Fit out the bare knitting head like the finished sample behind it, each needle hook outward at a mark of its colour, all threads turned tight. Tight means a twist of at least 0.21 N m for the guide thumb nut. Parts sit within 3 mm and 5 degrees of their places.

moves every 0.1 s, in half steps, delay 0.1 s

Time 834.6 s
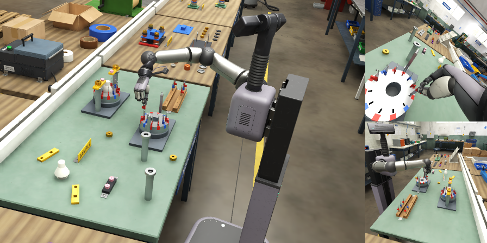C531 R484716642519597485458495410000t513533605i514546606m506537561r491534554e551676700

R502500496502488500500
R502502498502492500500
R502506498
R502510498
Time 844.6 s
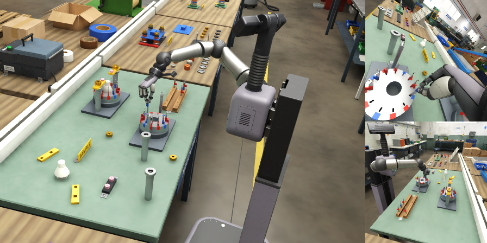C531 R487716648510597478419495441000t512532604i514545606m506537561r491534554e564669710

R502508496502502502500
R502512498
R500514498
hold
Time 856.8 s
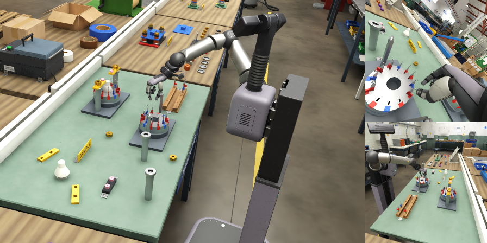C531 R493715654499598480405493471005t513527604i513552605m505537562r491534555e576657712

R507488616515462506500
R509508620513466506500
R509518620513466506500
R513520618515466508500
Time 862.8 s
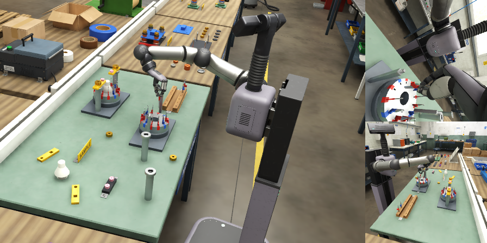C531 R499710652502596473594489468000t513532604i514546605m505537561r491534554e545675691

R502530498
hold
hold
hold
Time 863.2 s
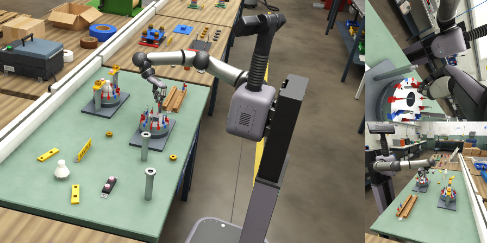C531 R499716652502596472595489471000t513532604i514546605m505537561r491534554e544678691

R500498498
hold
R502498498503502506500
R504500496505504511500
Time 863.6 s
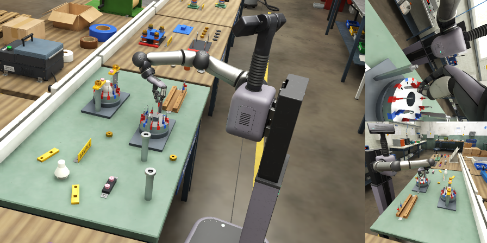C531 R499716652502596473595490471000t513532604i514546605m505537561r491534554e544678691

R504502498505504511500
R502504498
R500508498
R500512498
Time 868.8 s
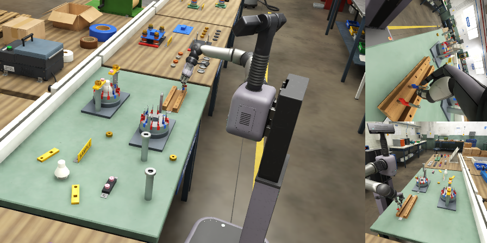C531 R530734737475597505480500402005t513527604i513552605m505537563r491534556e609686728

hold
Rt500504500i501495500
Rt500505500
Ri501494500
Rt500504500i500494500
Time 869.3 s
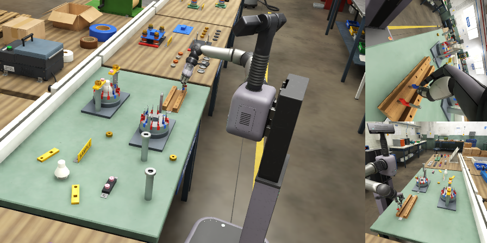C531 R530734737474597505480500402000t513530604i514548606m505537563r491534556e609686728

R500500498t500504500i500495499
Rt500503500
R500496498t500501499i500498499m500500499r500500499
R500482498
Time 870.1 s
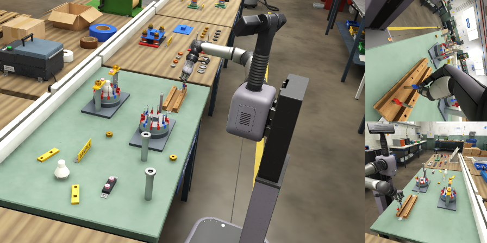C531 R530728736474597504482500402000t512531604i514545606m505537561r491534554e609685728

R494462411498470500500
R493468384498470500500
R494474375498472500500e496496500
R490476372496470500500e484496500
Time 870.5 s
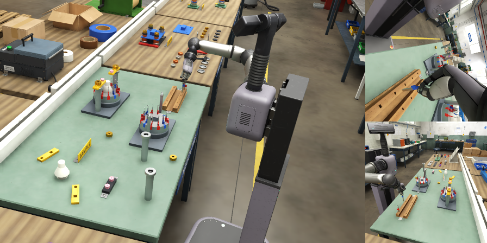C531 R528722720474597499500499400000t512531604i514545606m505537561r491534554e608683728

R486478374496468500500
R480478375496466500500
R474480374496464500500
R468478376496464498500
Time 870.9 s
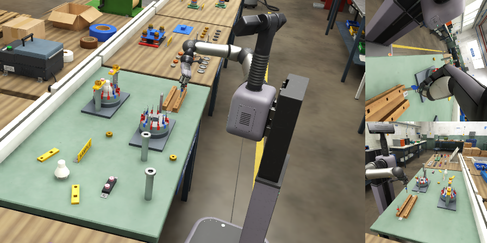C531 R526718697475597492521497402000t512531604i514545606m505537561r491534554e603681727

R461478379498466498500
R453478382498466500500
R447480383496466500500e393480464
R442480385496470500500
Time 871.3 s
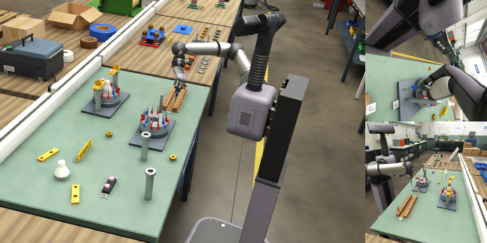C531 R518714675479597485542495409000t512531604i514545606m505537561r491534554e587675724

R440484387496472500500
R444490393498470500500
R452500406498468500500t501501500
R469514438498474500500
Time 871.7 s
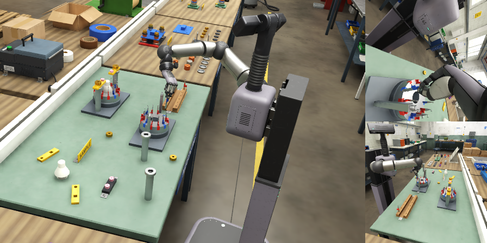C531 R508712655484597480559493419000t512531604i514545606m505537561r491534554e567672714

R485524470498482500500
R497520492i500498499
hold
hold
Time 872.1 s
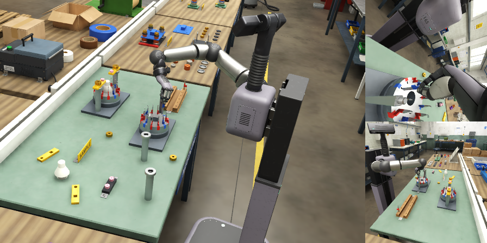C531 R505716649486596477567492426000t513531604i514545606m505537561r491534554e558673708

R500500498
hold
hold
hold
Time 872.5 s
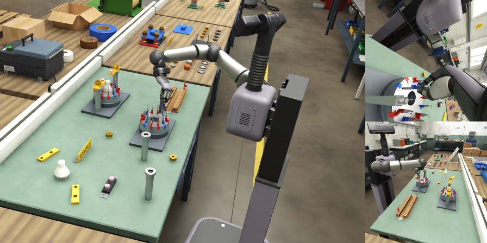C531 R505716649486596477567492426000t513531604i514545605m505537561r491534554e558674708

R502500498500496500500
R502500496498494502500t500502500
R502504496
R502506496
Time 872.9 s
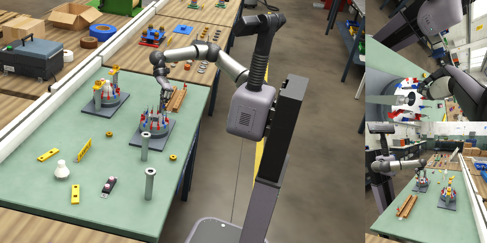C531 R505716649486596476569492428000t513531605i514545605m505537561r491534554e558674707

R500510498500498500500
R500512498
R500510498
hold
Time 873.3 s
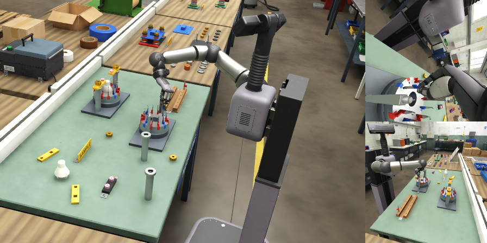C531 R505718649486596476569492428000t513531605i514545605m505537560r491534554e558675708

hold
R500496498i500499500
R500490498
hold
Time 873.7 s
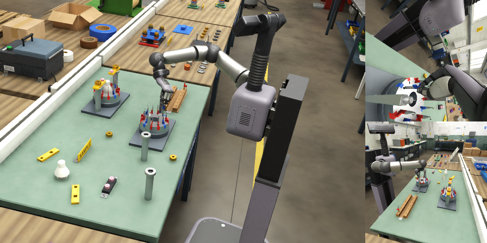C531 R505718649486596476569492428000t513531605i514545606m505537560r491534554e558675708

hold
hold
hold
R500498498498498496500
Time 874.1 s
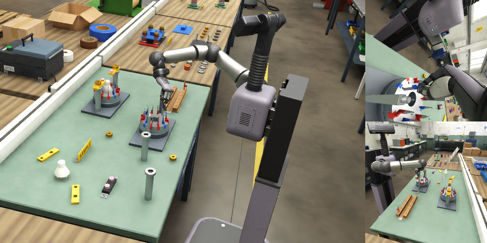C531 R505717649486596476569492428000t513531605i514545606m505537561r491534554e558674707

R500498498497494494500
hold
R500504498
R502508498
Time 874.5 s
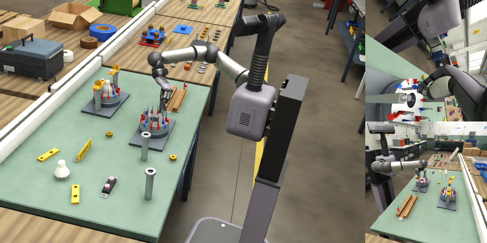C531 R505717649490596474571489430000t513531605i514545606m505537561r491534554e557675707

R502512498
R500510496
hold
hold
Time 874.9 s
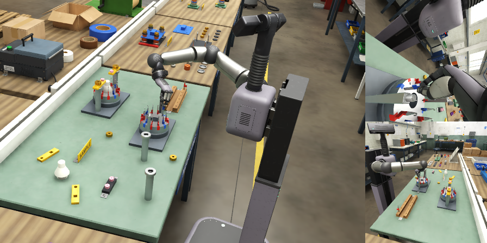C531 R505719649490596474571489430000t513531605i514545606m505537561r491534554e557676707

R502498498
hold
R502500498
R500512498
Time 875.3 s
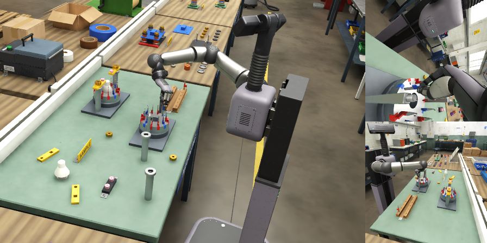C531 R505719649490596474571489430000t513531605i514545606m505537561r491534554e557676707

R500524498502500500500
R500532498504500498500
R502532496
R502524496504500500500
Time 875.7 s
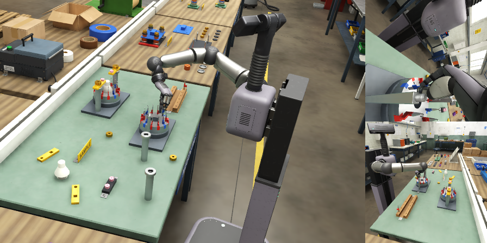C531 R505723649490596475571489430000t513531605i514545606m505537561r491534554e556677707

R500514498
R498506500
R498502502
hold
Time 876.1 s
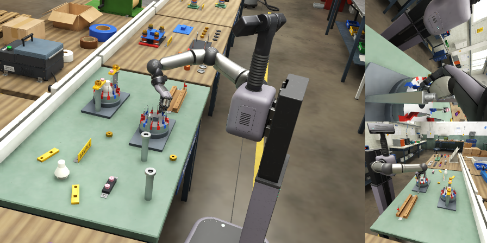C531 R505726649490597476571490430000t513531605i514545606m505537561r491534554e556678706

hold
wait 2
R500498496t500501500i500499500
R502498496t500499500i500501500
R503496494t500497500i500502500e500508502
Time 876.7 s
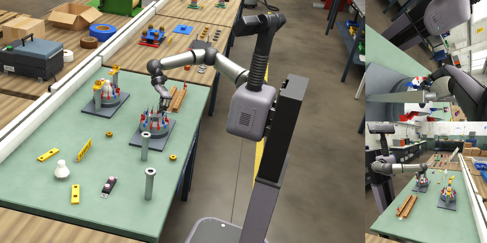C531 R505726649490597477571491430000t513532605i513546606m505537561r491534554e556678706

R502478496t500496500i500503500e502502502
R504458498t500495500i499506500e508488503
R509440513500512500500i499510500m500500501r500500501
R519434530502524502500t500498500
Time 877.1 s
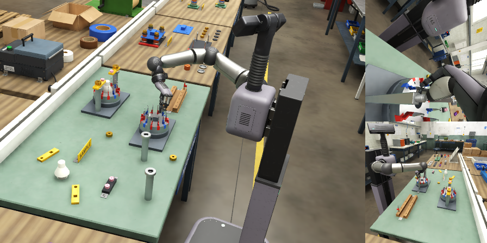C531 R505722649490597477571491430001t513528605i514546606m505537561r491534554e556678707

R535448562502532502500i500504499m500500501
R550470590502534502500m500500501
R558492609502532502500
R560504613502530502500
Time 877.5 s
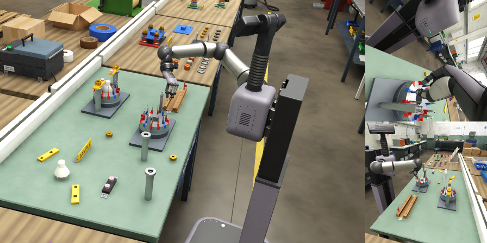C531 R512713662484597480556492417006t513526605i513552606m505537562r491534555e568673715

R558510615502530500500
R556514615504532500500
R549514616504532500500
R545514618504532500500
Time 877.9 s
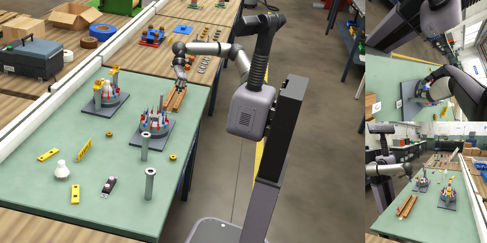C531 R522716684479597485538494408006t513526605i513552606m505537562r491534555e589676725

R537514621504534500500
R528514624504534500500
R522514625504534500500
R516514625504532500500
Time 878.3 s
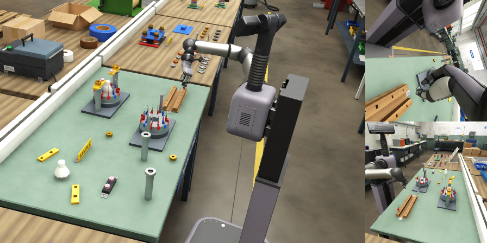C531 R528718707476597491517496402006t513526605i513552606m505537562r491534555e603681727

R514514626504530500500e516518502
R510514626504528500500
R510518626504528500500
R507524618504528500500
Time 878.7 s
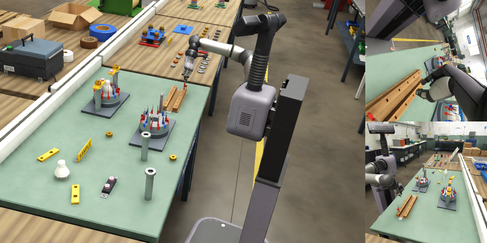C531 R531721731474597498498497400006t513526605i513552606m505537562r491534555e607684728

R506536589506528501500
R502548555506526501500
R501554524
R501550506502508500500
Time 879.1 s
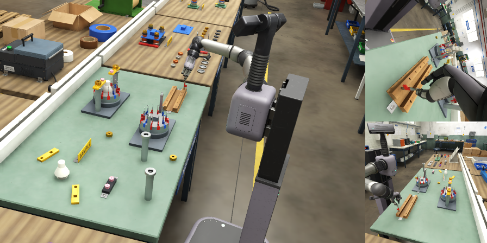C531 R531728747474597504481499402006t513526605i513552606m505537562r491534555e605685728

R500534498
hold
hold
hold
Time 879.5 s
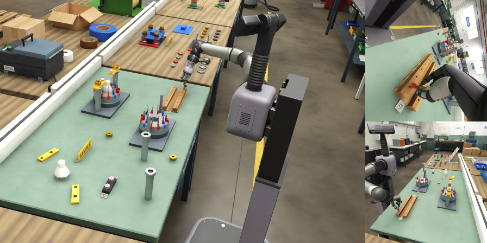C531 R532734747474597505480500402006t513526605i513552606m505537562r491534555e606686728

Rt500505500i500494500
Rt500506500
Rt500506500i501493500
Rt500506500i501493499
R500496498t500506500
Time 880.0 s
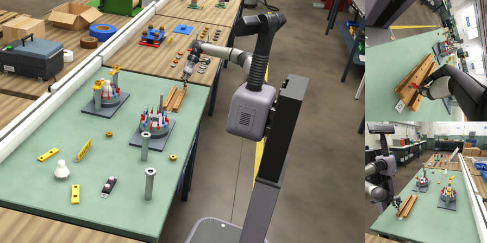C531 R532734747474597505480500402000t513531605i513547606m505537562r491534555e606686728

R500482498t500502499i500497499
R500466496m500500499
R497454488500496500500r500500499
R495452473498492500500
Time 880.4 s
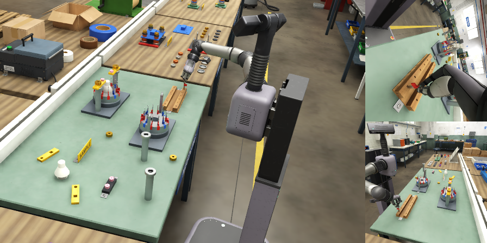C531 R532732747474597505480500402000t513532605i514545606m505537562r491534555e606686728

R486458442498488500500
R480464409498488500500
R474472386498488500500
R474476376498490500500
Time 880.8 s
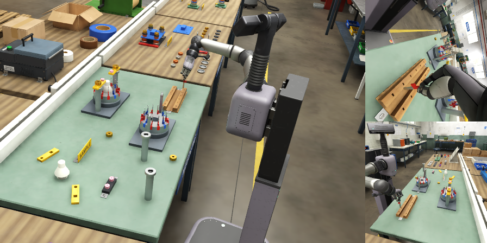C531 R529724738474597503486499401000t513532605i514545606m505537561r491534554e607684728

R472478374498488500500
R472480374496486500500
R472480374496486500500e478494500
R474482374496486502500
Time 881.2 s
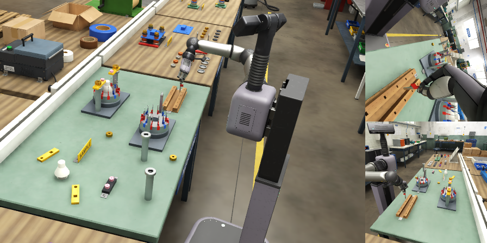C531 R524720715474597500493498400000t513532605i514545606m505537561r491534554e606682727

R474482376496486502500
R474482376496486500500
R472482374496486500500
R472482374498486500500
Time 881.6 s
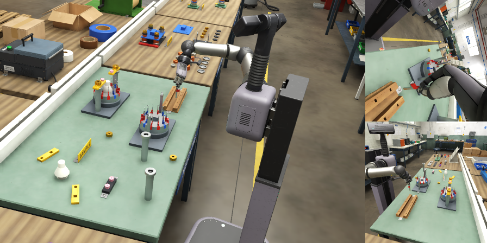C531 R520717693475597496502496400000t513532605i514545606m505537561r491534554e600680727

R472480374498486502500
R472480374496486500500
R472482374496488500500e424478473
R474484376496490500500
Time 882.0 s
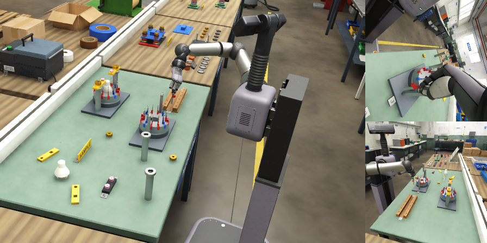C531 R514714670475597492511495401000t513532605i514545606m505537561r491534554e588674724

R475492382498488500500
R478500395498486500500
R484516428498488500500
R492526463
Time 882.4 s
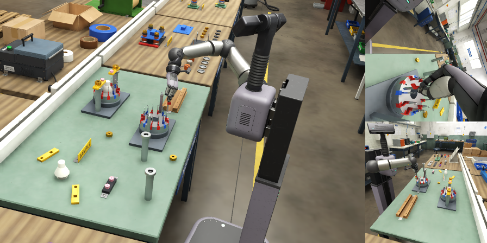C531 R510712648477597489519493402000t513532605i514545606m505537561r491534554e573670717

R499522488498496502500
hold
hold
R500500498
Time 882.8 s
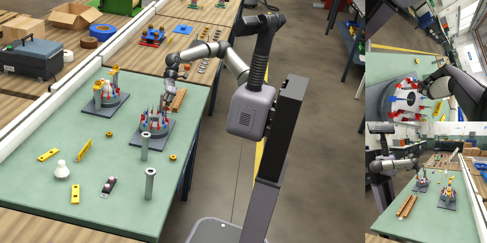C531 R509716644477596487522492403000t513532605i514545606m505537561r491534554e570671715

hold
hold
hold
R500500500498500500500
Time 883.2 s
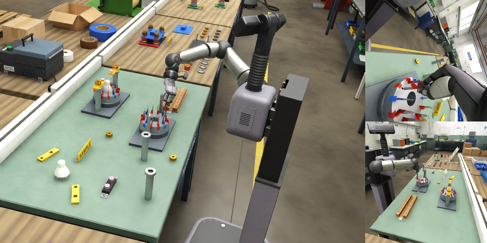C531 R509716644477596487522492403000t513532605i514545606m505537561r491534554e570671715

R500500500494498497500
R500504500
R500508498
R500512496
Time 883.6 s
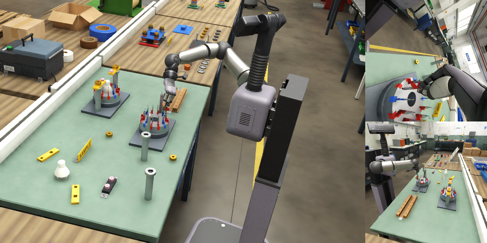C531 R509717644478596484523489403000t513532605i514545606m505537561r491534554e570672716

R500514496
R500522498
R500530498
R500534498
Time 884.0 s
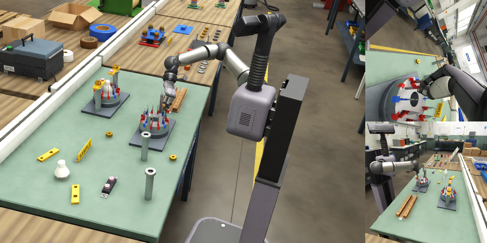C531 R509720644478596484523489403000t513532605i514545606m505537561r491534554e569673716

R500532498
R500524498
R500516498
R500508500
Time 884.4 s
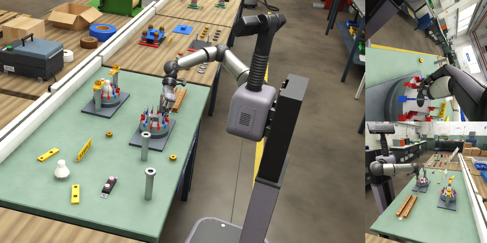C531 R509725644478596484523489403000t513532604i514545606m505537561r491534554e569676716

R500502502
hold
R498500502t501501500
hold
Rt500501500
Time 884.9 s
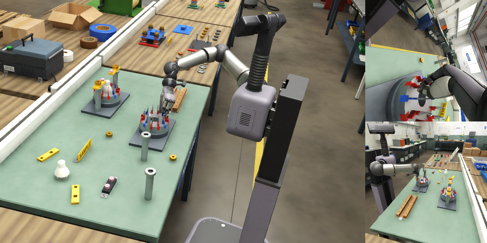C531 R509726644478596484523489403000t513533604i513547606m505537561r491534554e569676716

Ri501496499
hold
R500500498t500499500i501498499
Rt500495500i500502499m500500501r500500501
R500500496t500493500i499505499
R500496496i499505499
R503484494i499504500r500500501
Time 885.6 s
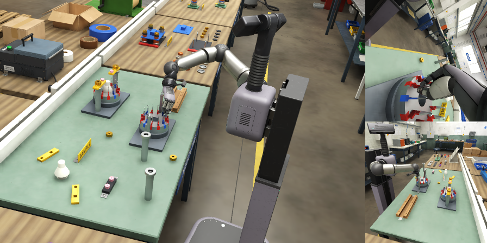C531 R509726644478596484523489403000t513530604i514549606m505536562r491534555e569676716

R503468494
R500460496i500501500
R500460498e504492500
R500474498
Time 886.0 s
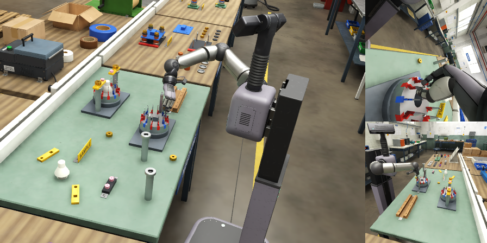C531 R509722644478596484523489403005t513527604i513552605m506537562r491534556e569674716

hold
hold
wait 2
Rt500496501i500506502m500500504
Rt499485502i501516502m499503518
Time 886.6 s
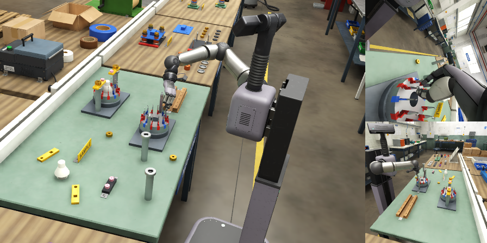C531 R509719644478596484523489403005t513527604i513552605m506537562r491534556e569674716

Rt500472501i503528501m498522536
Rt500468498i506530498m499546538
Rt500473497i505522497m500545525
Ri504511498m502534508
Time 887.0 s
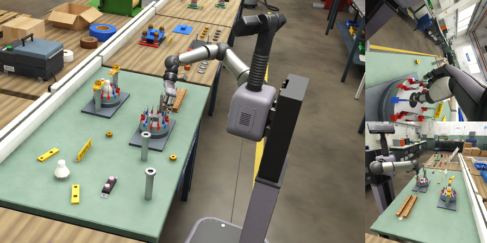C531 R509719643478596484523489403033t513514607i515573608m504545590r491534556e569674716

Rm502516500
hold
hold
R500496498
